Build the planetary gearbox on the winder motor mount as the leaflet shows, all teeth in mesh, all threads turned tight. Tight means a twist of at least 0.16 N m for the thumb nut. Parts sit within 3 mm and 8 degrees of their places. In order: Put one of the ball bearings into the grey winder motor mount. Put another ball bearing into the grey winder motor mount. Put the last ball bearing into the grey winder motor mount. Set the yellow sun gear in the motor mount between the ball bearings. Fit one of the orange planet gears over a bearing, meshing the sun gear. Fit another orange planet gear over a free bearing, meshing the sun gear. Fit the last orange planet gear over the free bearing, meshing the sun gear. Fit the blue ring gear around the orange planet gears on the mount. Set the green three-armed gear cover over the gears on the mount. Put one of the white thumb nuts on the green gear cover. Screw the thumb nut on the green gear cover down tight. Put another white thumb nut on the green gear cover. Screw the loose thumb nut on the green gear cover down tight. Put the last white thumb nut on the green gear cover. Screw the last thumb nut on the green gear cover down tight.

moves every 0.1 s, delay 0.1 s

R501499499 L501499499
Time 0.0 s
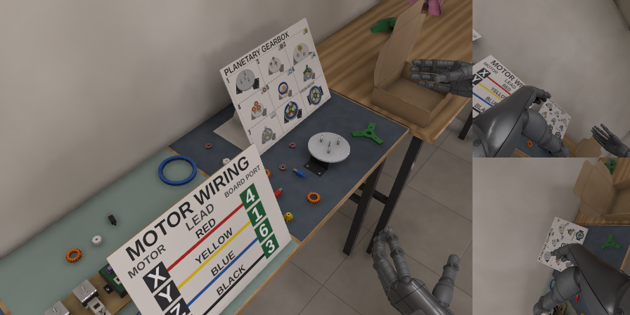C546 R610636451400496498497533594096t515488623i521606624m504606625r487607622l472604602e682684476 L579650345529497596593525473096t515512623i521394624m504394625r487393622l472396602e595724249

R502496499 L502496499
R503490498e491498497 L503490499e503491498
R504482498500500501500e487495495 L503482498500500501500e506482497
R504475498e487490493 L503475498e509474496
R503471498e487485491 L503471498e508471497
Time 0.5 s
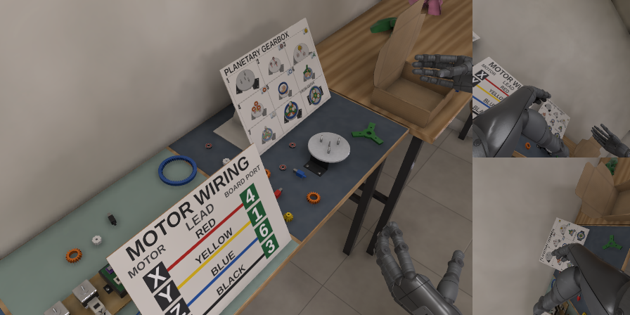C546 R611631451400495498497533594096t515488623i521606624m504606625r487607622l472604602e679683475 L579646345529497596593526473096t515512623i521394624m504394625r487393622l472396602e595721249

R501468499e486482490 L502469499e506468498
R500470499e488482491 L500470499e506470499
R500474500501500500500e492484492 L499474500500500500500e507473499
R500475500e495484492 L500476500e508475499
R500476500e496485492 L501477500e508476498
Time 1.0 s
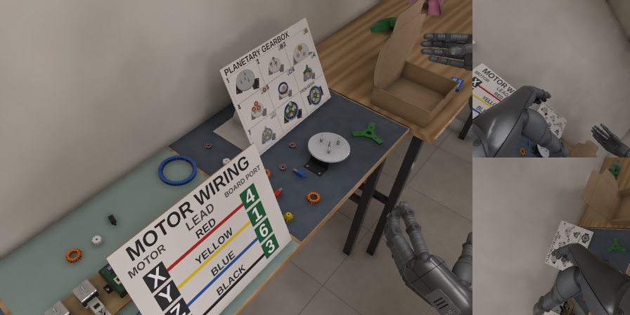C546 R611618450400495498497532595096t515488623i521606624m504606625r487607622l472604602e674675471 L579632345529497596593526473096t515512623i521394624m504394625r487393622l472396602e598706248

R500477499e495484492 L501477500e508476498
R500477499e493485491 L500477500e507476499
R500477500e492485490 L499477499e506476499
R500478500e491485490 L500477499e506476499
R499478500499500500500e488486489 L500478500e505477499
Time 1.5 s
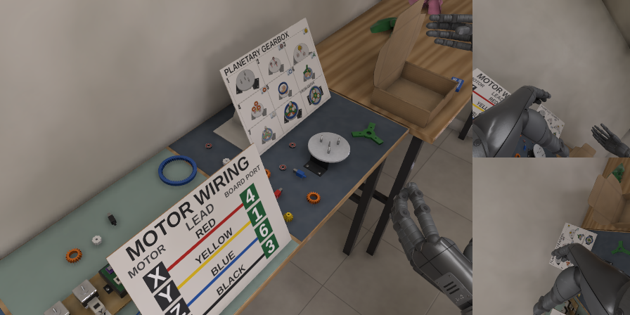C546 R611607450400495498497532595096t515488623i521606624m504606625r487607622l472604602e671667467 L579621345529497596593526473096t515512623i521394624m504394625r487393622l472396602e602694247

R499479500e485488487 L499479500500500499500e505478500
R499483500e485492485 L499484500e507481499
R499490500500500499500e485499484 L499490500e507486498
Re487503488
L500499500
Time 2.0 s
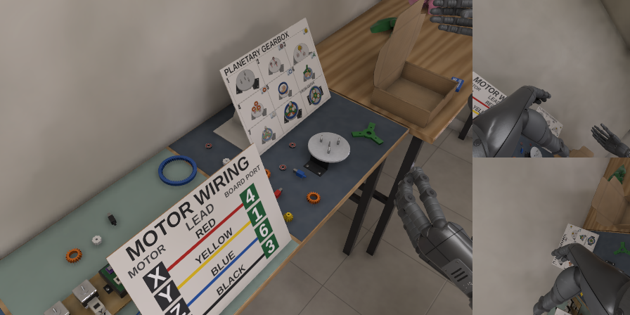C546 R610599451400496498497533594096t515488623i521606624m504606625r487607622l472604602e665663461 L579614345529497596593525473096t515512623i521394624m504394625r487393622l472396602e605684247

hold
R501498500
hold
hold
Li499500500m500505500r500501500
Li497500500m500529496r500518501l500505503
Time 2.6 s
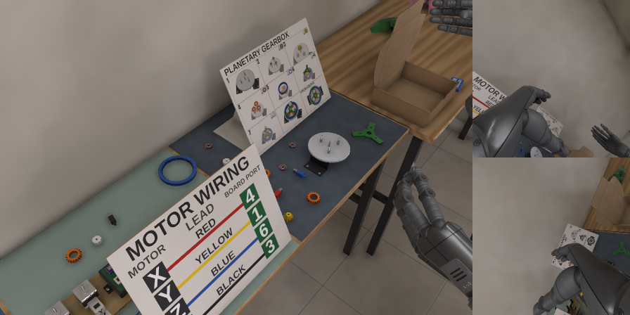C546 R610600451400496498497533594096t515488623i521606624m504606625r487607622l472604602e663664459 L579614345529497596593525473096t515512623i521394624m504394625r487393622l472396602e605684247

Li495500500m501553477r501547490l503533506
Li495500500m502553460r502563461l507560489
Lm502531455r502545450l507558460
Lm501511471r501518457l502530455
Lm500501489l500506469
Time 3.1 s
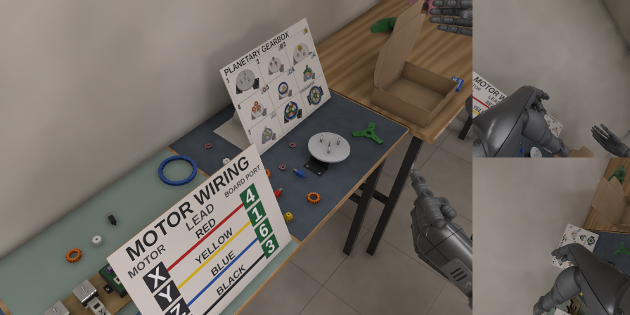C546 R610599451400496498497533594096t515488623i521606624m504606625r487607622l472604602e663664459 L579614345529497596593525473072t515512623i515395624m506455581r489460579l478462580e605684247

Lm500501497r501500493l501498489
Lr501500498
Ll501500498
Ri498500500m500487500r500495501 Lr500500499
Ri496500500m500461491r500472499l501485506 Ll500500499
Ri495500500m501444468r501440477l505454502
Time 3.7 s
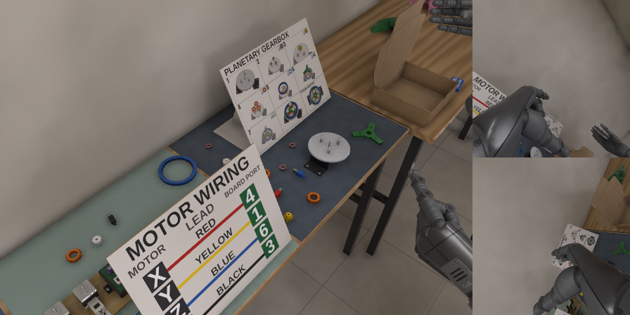C546 R610599451400496498497533594096t515488623i521606624m504604625r487606622l472604602e663664459 L579614345529497596593525473072t515512623i515395624m506457575r490460566l479461560e605684247

Rm502454454r502441452l507437478
Ri498500500m502477460r505466447l506453454
Rm501494479r503492468l504481457
Rr500500492l500500479
Rr500500498l501500496
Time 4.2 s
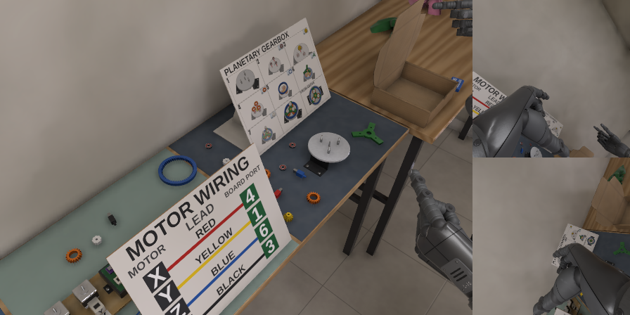C546 R610599451400496498497533594072t515488623i516605624m506544576r490540569l478538567e663664459 L579614345529497596593525473072t515512623i515395624m506457575r490460566l479461560e605684247

Rm500500499r499501498l501500497
Rt500503501i500497501 Lt500497501i500509502
Rt500509502i500492502l500501498 Lt500491502i500514502
Rt500511501i500489501e505498503 Lt500489501i500516497
Rt500511501i500488500 Lt500489501i500512493
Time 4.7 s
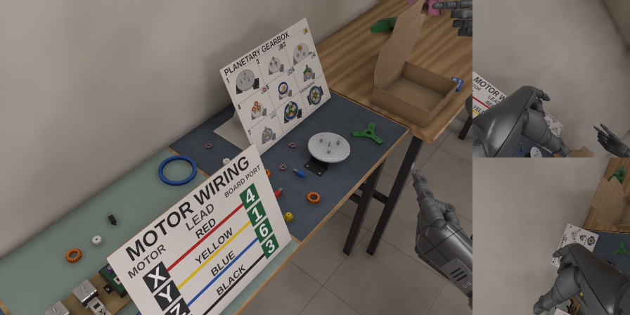C546 R610599451400496498497533594067t515491624i516602625m506544574r490541567l479539560e663664459 L579614345529497596593525473064t515509624i515403625m506457575r490460566l479461560e605684247

Rt500509498i500489494 Lt500491498i500511486
Rt500509492i500488486 Lt500491493i501511486
Rt500511486i501488483 Lt500489486i501510490
Rt501510484i501490488 Lt500489484i501508495
Rt501510489i501491495 Lt500490488i500502499
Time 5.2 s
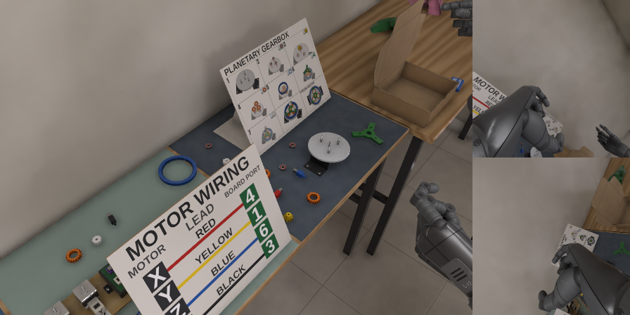C546 R610599451400496498497533594038t516509618i516580613m506544574r490541566l479539560e664663460 L579614345529497596593525473036t516491618i516424609m506457575r490460566l479461560e605684247

Rt500506494i500497499 Lt500493496i500501500
Ri500496500 Lt500495500i501507498m500500498r500500499l500500499
Rt500505499i500498500 Lt500498499i500502500m500500499r499500500l501500500
Lt501498498i501503499l501500500
Rt500502500i500498499r500500499l500500499 Lt501490496i501507498m500500498r500500498l500499498
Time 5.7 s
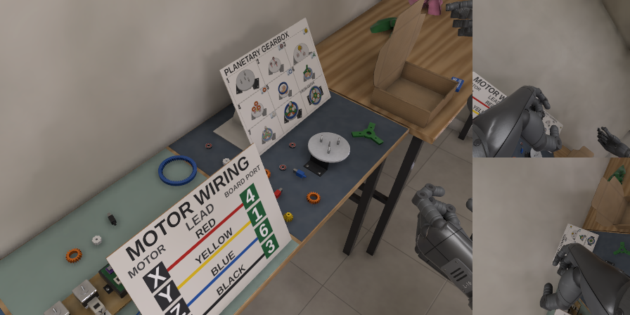C546 R610599451400496498497533594023t516519606i517571608m506544574r490541566l479539560e664663460 L579614345529497596593525473021t516480608i517431607m506457573r490460565l479461559e605684247

Rt500505499i501493498m500500497r500500497l500500497 Lt501499500i500498501m500500501r501500500l499500500
Rt501500500i500499500m500499500r500499500l501500500 Lt500500501r500500501l500500501
Rt501500500i500502501m500500501r500500501l500500501 Lt500503501
hold
hold
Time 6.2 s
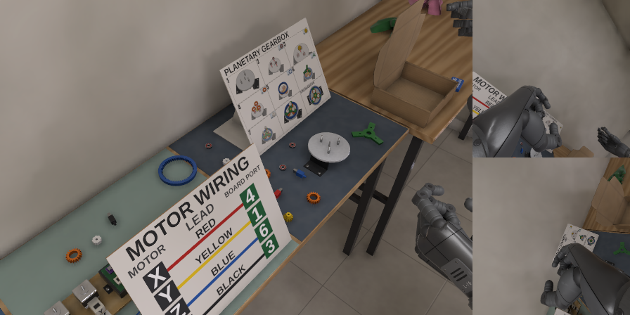C546 R610599451400496498497533594018t517523606i517569607m506543574r490540566l479539559e664663460 L579614345529497596593525473019t516477607i517429608m506457574r490460566l479461560e605684247

hold
hold
Rl501500500
R501498499
L501498499
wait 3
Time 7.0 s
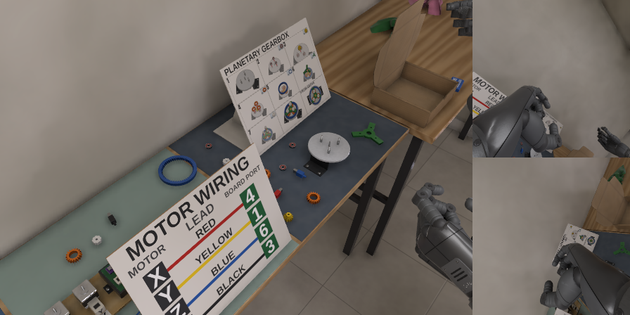C546 R610599451400496498497533594019t517523606i517571608m506544575r490540566l479539560e664663460 L579614345529497596593525473019t516477606i517429608m506457574r490460566l479461560e605684247

L501500500
L501501502499499501500
L500506505495497505500
L498512510490494510500e497489494
L495519513485492515500e496482489
L491526514480489519500e496477486
L487532512476487524500e497474485
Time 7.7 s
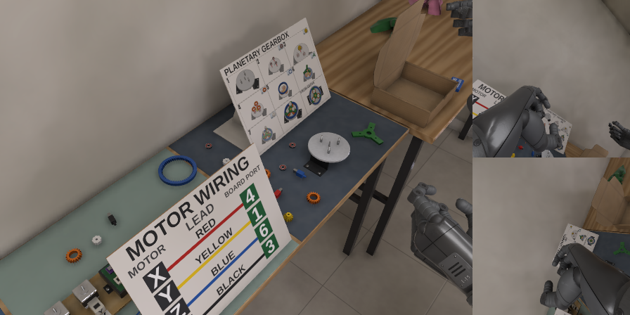C546 R610599451400496498497533594019t517523606i517571608m506544575r490540566l479539560e664663460 L577619348522511597591533476019t516477606i517429608m506457574r490460566l479461560e604680245

L483536507473486527500e499471483
L479539500471485530500e501469480
L476537491470485531500e504469478
L474535484470485531500e506470479
L473531477471486529500e509472480
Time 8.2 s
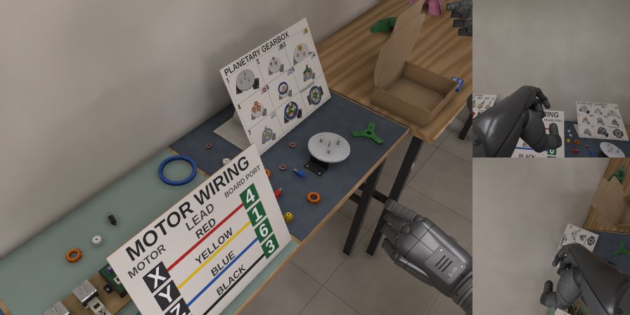C546 R610599451400496498497533594019t517523606i517571608m506544575r490540566l479539560e664663460 L567638350486554583576560474019t516477606i517429608m506457574r490460566l479461560e604667236

L475527474473487526500e510476481
L478521472476488523500e510479484
L483515475480491519500e510483485
L487511478484493515500e509488489
L491506485489495510500e506492492
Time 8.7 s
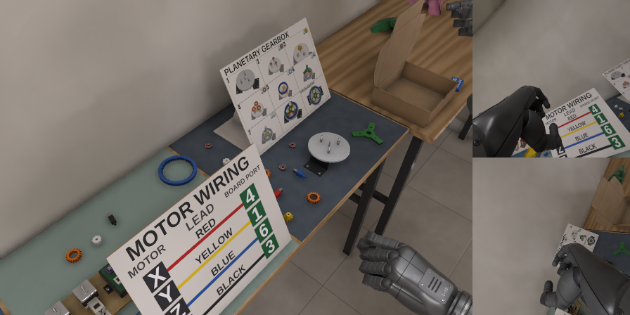C546 R610599451400496498497533594019t517523606i517571608m506544575r490540566l479539560e664663460 L554651337445568549554573459019t516477606i517429608m506457574r490460566l479461560e609656228

L496503491494497506500
hold
hold
hold
R501499500501500500500
R498499498504500499500
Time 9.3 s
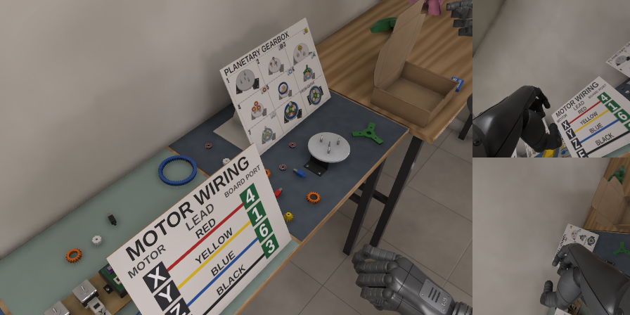C546 R610599451400496498497533594019t517523606i517571608m506544575r490540566l479539560e664663460 L551653332437567539549574453019t516477606i517429608m506457574r490460566l479461560e611654226

R493498493511498497500
R487498488519496494500e510496507
R480499483528494491500e515495510
R474504478536492489500e521494512
R470511474542490486500e523494512
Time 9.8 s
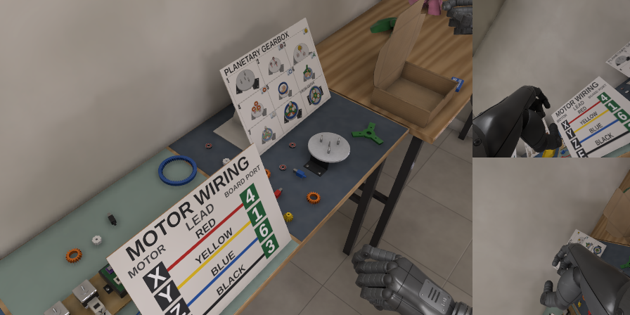C546 R605599446400504494494511599019t517523606i517571608m506544575r490540566l479539560e667662462 L551653332437567539549574453019t516477606i517429608m506457574r490460566l479461560e610654226

R468521472547488484500e526494512
R468532472550487482500e529493512
R469543474551486481500e531493512
R473552477550485481500e533492511
R479559481548484481500e533492510
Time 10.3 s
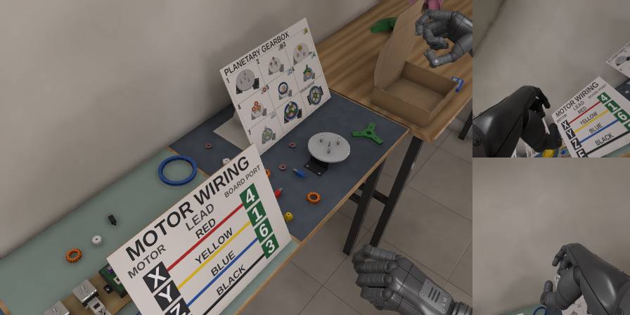C546 R590612433408537492470444577019t517523606i517571608m506544575r490540566l479539560e679658467 L551652332437567539549574453019t516477606i517429608m506457574r490460566l479461560e610654226

R486562485544483482500e532492508
R493561489538484484500e530494507
R498556493532485487500e527494505 L500499500
R502548496525487490500e523495503
R503537498519490492500e517496502
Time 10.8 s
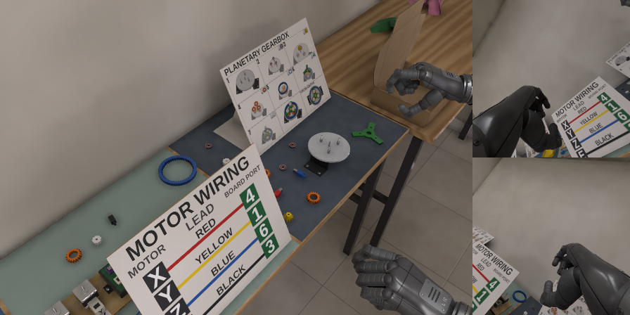C546 R584641427422563506439423516019t517523606i517571608m506544575r490540566l479539560e693655471 L551653332437567539549574453019t516477606i517429608m506457574r490460566l479461560e610654226

R503524498512493495500e511497501
R502512499506496497500
hold
hold
hold
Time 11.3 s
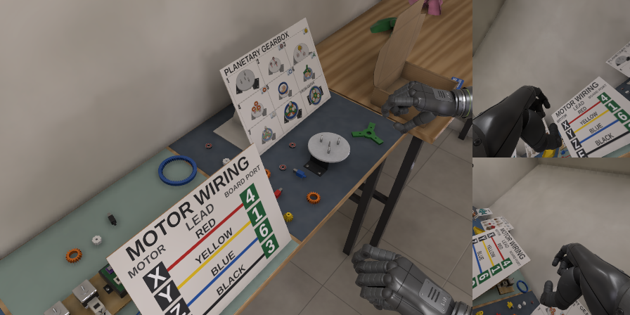C546 R585653427426567510432427495019t517523606i517571608m506544575r490540566l479539560e698654472 L551653332437567539549574453019t516477606i517429608m506457574r490460566l479461560e610654226

hold
B504502499
B512505498
B520509497
B528513496
B535516495
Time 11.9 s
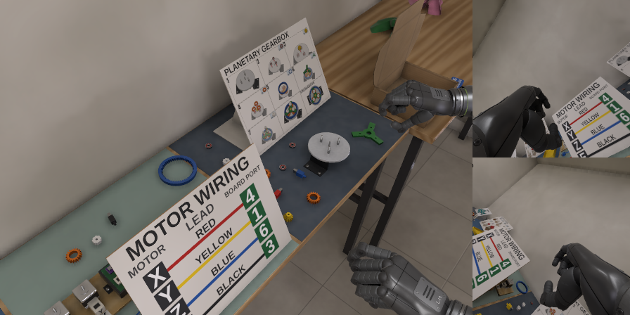C546 R582652427426567510433426495019t517523606i517571608m506544575r490540566l479539560e694654471 L548652333436566539548574453019t516477606i517429608m506457574r490460566l479461560e605654226

B542519493
B548521492
B554524491
B558526491
B562528490
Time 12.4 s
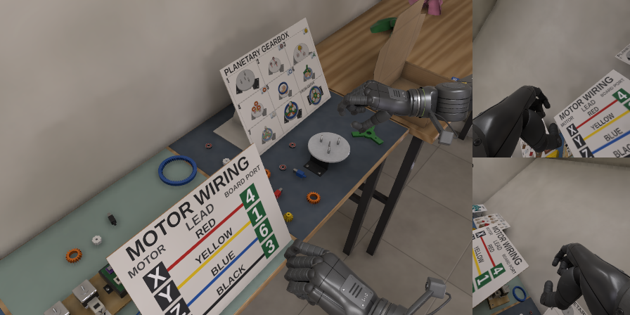C546 R559652428427567512432426497019t517523606i517571608m506544575r490540566l479539560e672654470 L522652335438567541547574452019t516477606i517429608m506457574r490460566l479461560e578654226

B563528490
B566529490
B566529490
R501499500 B567530489
B565529489
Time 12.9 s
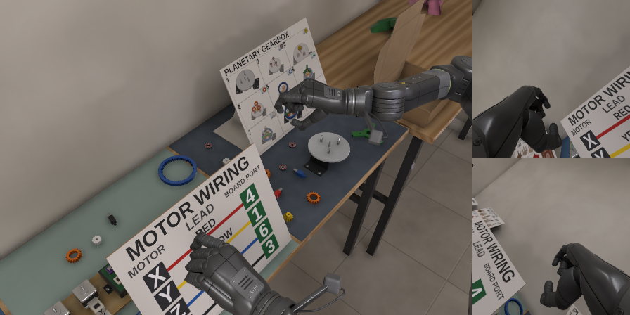C546 R525652430427567515432427500019t517523606i517571608m506544575r490540566l479539560e640654468 L485652338439567543546574450019t516477606i517429608m506457574r490460566l479461560e537654228

B562527490
B559526491
B555525491
B550523492
B544520493
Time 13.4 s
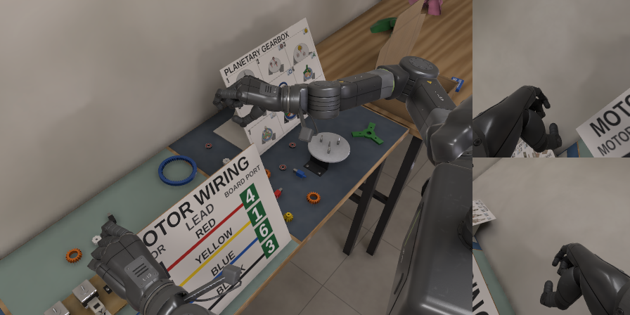C546 R493653434428567518432427502019t517523606i517571608m506544575r490540566l479539560e610654467 L449653344441567546544574448019t516477606i517429608m506457574r490460566l479461560e497654232

B538517494
B531513495
B523510496
B516507498
B508504499
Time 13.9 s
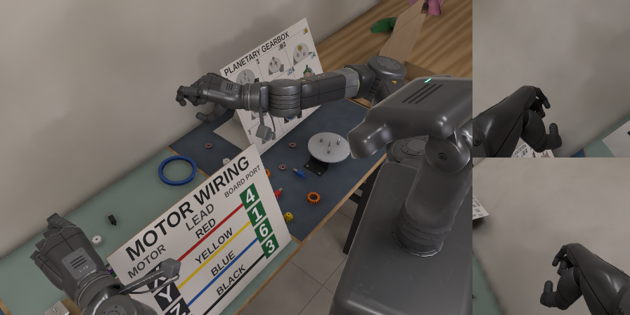C546 R474653437429567519432427503019t517523606i517571608m506544575r490540566l479539560e592654467 L428653347442567547543574448019t516477606i517429608m506457574r490460566l479461560e475654234

hold
hold
hold
hold
hold
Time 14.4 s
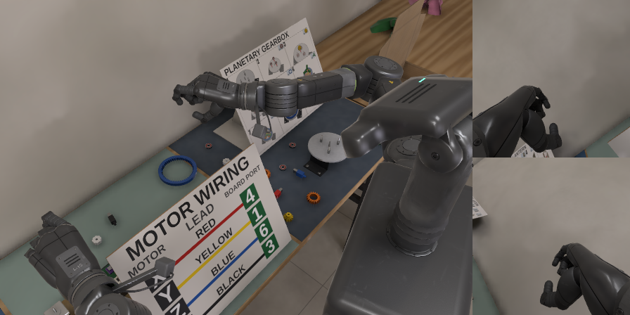C546 R473652437428567519432427504019t517523606i517571608m506544575r490540566l479539560e590654467 L427652348442567547542574448019t516477606i517429608m506457574r490460566l479461560e472654235

hold
hold
hold
R501503503500501498500
R502507508500503496500
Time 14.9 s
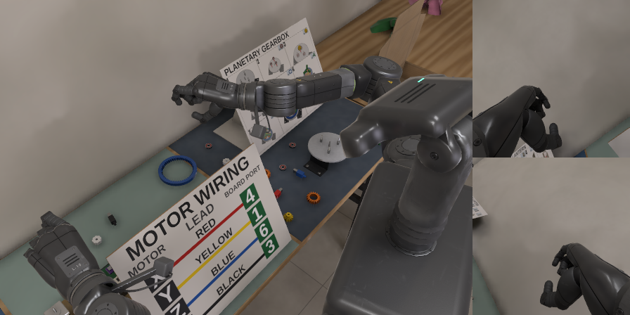C546 R473653437428567519432427504019t517523606i517571608m506544575r490540566l479539560e590654467 L427653348442567547543574448019t516477606i517429608m506457574r490460566l479461560e472654235

R502515515501506493500
R503522522501509490500
R503529527501512487500
R503532531502514485500
R503534532502514484500
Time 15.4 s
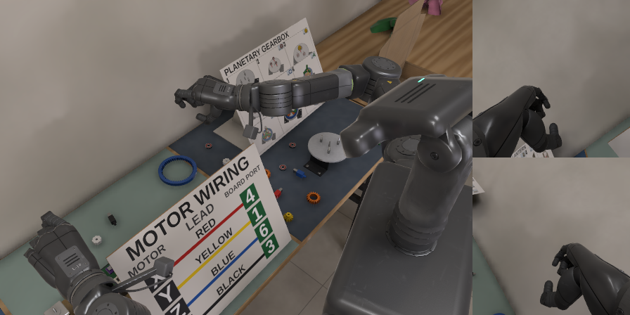C546 R474663447443577529423438513019t517523606i517571608m506544575r490540566l479539560e590654467 L427653348442567547543574448019t516477606i517429608m506457574r490460566l479461560e472654235

R504534534502514484500
R504535533501514484500
R504535534501514484500
R503535533502514484500e482503499
R503535534502514484500e481502499
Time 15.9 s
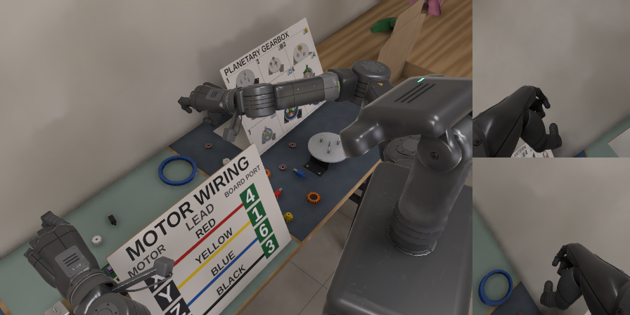C546 R477680463473587540414459530019t517523606i517571608m506544575r490540566l479539560e584656467 L427653348442567547543574448019t516477606i517429608m506457574r490460566l479461560e472654235

R503534534502514484500
R503534534502514484500
R503535533502514484500
R503536534502514484500
R503535534502514485500
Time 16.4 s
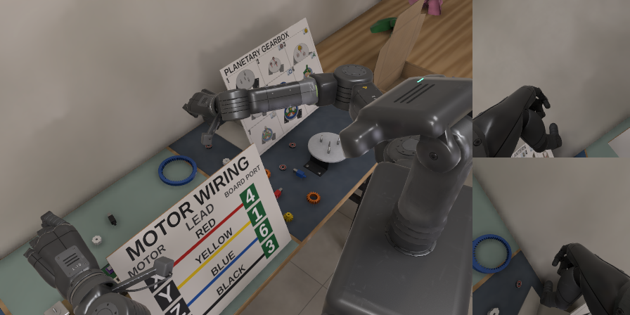C546 R479698480507589545415481550019t517523606i517571608m506544575r490540566l479539560e575659466 L427653348442567547543574448019t516477606i517429608m506457574r490460566l479461560e472654235

R503536533501513485500
R503535529501512487500
R503535524501510489500
R502535517502507492500e481511491
R501533510e487510493
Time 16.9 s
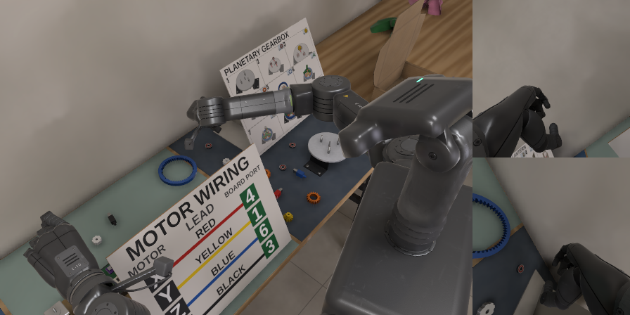C546 R481716494535583542425499566019t517523606i517571608m506544575r490540566l479539560e562664462 L427653348442567547543574448019t516477606i517429608m506457574r490460566l479461560e472654235

R501531504501501498500e492510494
R501527501
R501520499
R501512499500500501500
R500505500
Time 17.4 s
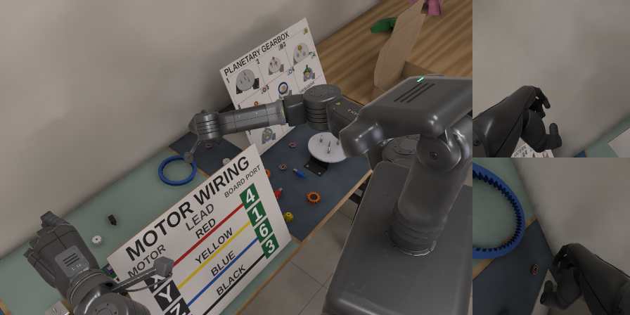C546 R481729496539582543426500567019t517523606i517571608m506544575r490540566l479539560e558669459 L427653348442567547543574448019t516477606i517429608m506457574r490460566l479461560e472654235

hold
R501499499
hold
hold
hold
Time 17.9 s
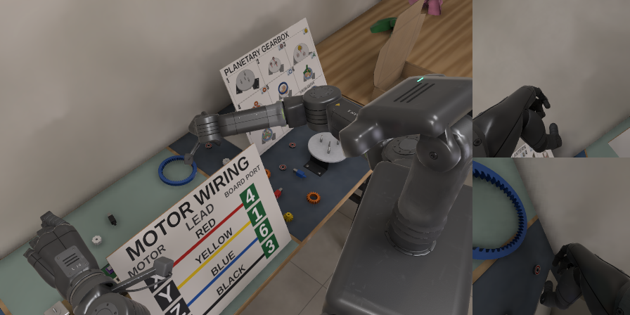C546 R481730496538582543426500567019t517523606i517571608m506544575r490540566l479539560e558670459 L427653348442567547543574448019t516477606i517429608m506457574r490460566l479461560e472654235

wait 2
R500502500
R499506500
R499511500
R499513500
R500511501
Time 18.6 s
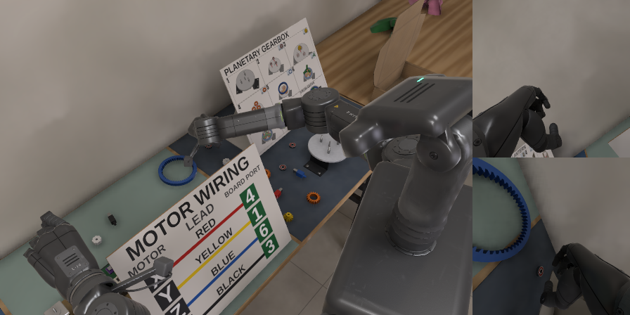C546 R481733496538582542426500567019t517523606i517571608m506544575r490540566l479539560e557671458 L427653348442567547543574448019t516477606i517429608m506457574r490460566l479461560e472654235

R500507500
hold
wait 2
R500499500
R500500500
R500502500
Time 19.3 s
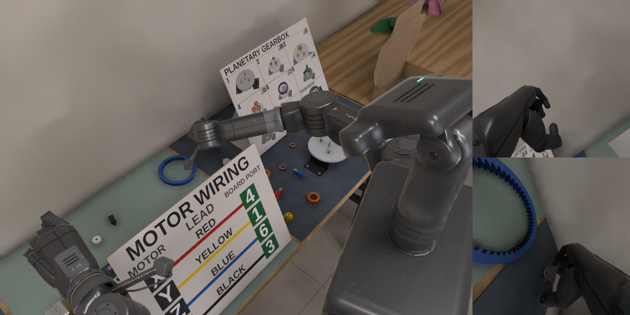C546 R481736496538582542426500567019t517523606i517571608m506544575r490540566l479539560e556672457 L427653348442567547543574448019t516477606i517429608m506457574r490460566l479461560e472654235

R501503500
R502503500
R501502500
R501502499
R500503499
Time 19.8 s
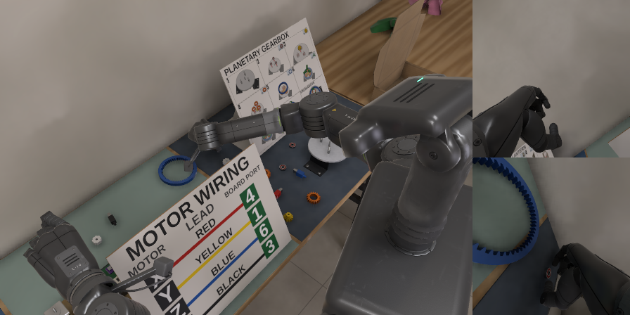C546 R481738497538582542426500567019t517523606i517571608m506544575r490540566l479539560e556673457 L427653348442567547543574448019t516477606i517429608m506457574r490460566l479461560e472654235

R501503500
R501503500
R501502500
R501499500
hold
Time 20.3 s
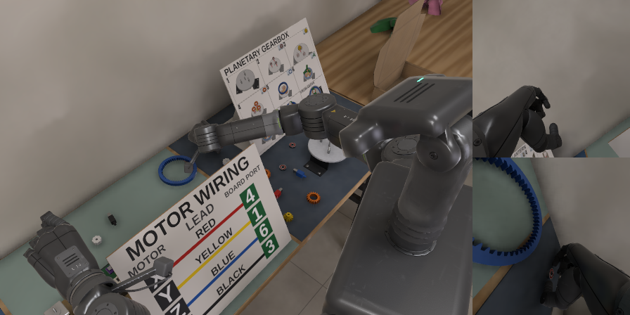C546 R480739497538582543426500567019t517523606i517571607m506544575r490540566l479539560e556674457 L427653348442567547543574448019t516477606i517429608m506457574r490460566l479461560e472654235

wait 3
Ri499501500
hold
R501499498
R500499497
R500499496
hold
Ri500499500
